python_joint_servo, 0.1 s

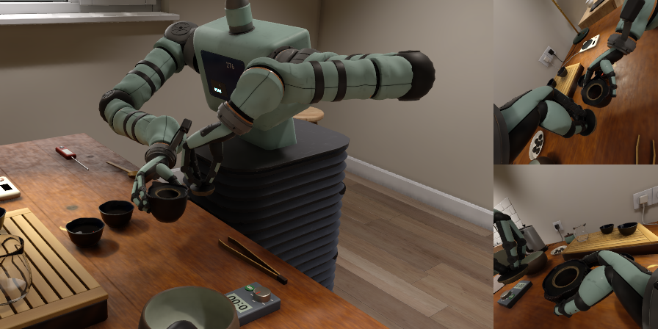R joints 81 3 -69 82 18 -54 150, 497 301 838, 0 90 -44, 100 0 0, 68, tips 12 -1 105, 18 83 106, 3 77 105. L joints -21 101 39 113 124 -59 3, 471 381 903, 0 0 -100, -83 56 0, 5, tips 13 -27 104, 21 -44 106, 5 -46 106. Torso joints 130. Camera 993 1139 1276, -60 -72 -35, -78 62 5
right.servo_j([1.414, 0.057, -1.200, 1.427, 0.316, -0.949, 2.627])
right.gripper.move(0.068)
right.move_thumb(0.012, -0.001, 0.105)
right.move_index(0.018, 0.083, 0.106)
right.move_middle(0.003, 0.077, 0.105)
left.servo_j([-0.369, 1.763, 0.680, 1.981, 2.164, -1.027, 0.059])
left.gripper.move(0.005)
left.move_thumb(0.013, -0.027, 0.104)
left.move_index(0.021, -0.044, 0.106)
left.move_middle(0.005, -0.046, 0.106)
torso.move(0.130)

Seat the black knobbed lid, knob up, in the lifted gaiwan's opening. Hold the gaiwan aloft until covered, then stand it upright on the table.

right.servo_j([1.385, 0.154, -1.172, 1.609, 0.366, -1.063, 2.643])
right.gripper.move(0.054)
right.move_thumb(0.014, 0.015, 0.105)
right.move_index(0.018, 0.076, 0.107)
right.move_middle(0.003, 0.072, 0.105)
left.servo_j([-0.341, 1.857, 0.731, 2.050, 2.143, -1.024, 0.246])
left.gripper.move(0.000)
left.move_thumb(0.014, -0.042, 0.100)
left.move_index(0.018, -0.035, 0.102)
left.move_middle(0.005, -0.040, 0.102)
